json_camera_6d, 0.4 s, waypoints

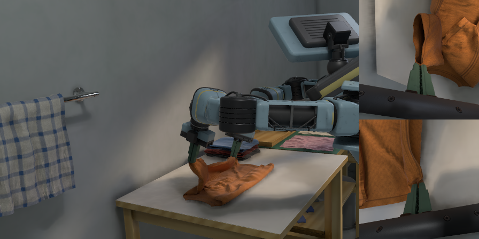R 227 150 1718, -27 96 11, -89 -29 36, 2. L 44 139 1442, -19 92 35, 78 36 -51, 2. Base. Camera 1280, -7 -98 -18
{"right": {"position": [0.227, 0.150, 1.718], "rotation": [-0.376, 0.002, -0.926, -0.887, -0.290, 0.360], "gripper": 0.002}, "left": {"position": [0.044, 0.139, 1.442], "rotation": [0.594, -0.179, 0.784, 0.781, 0.359, -0.510], "gripper": 0.002}, "base": [0.000, 0.000, 0.000]}

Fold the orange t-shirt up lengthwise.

{"right": {"position": [0.227, 0.150, 1.718], "rotation": [-0.389, -0.002, -0.921, -0.881, -0.289, 0.374], "gripper": 0.004}, "left": {"position": [0.040, 0.138, 1.444], "rotation": [0.589, -0.185, 0.787, 0.788, 0.351, -0.507], "gripper": 0.004}, "base": [0.000, 0.000, 0.000]}
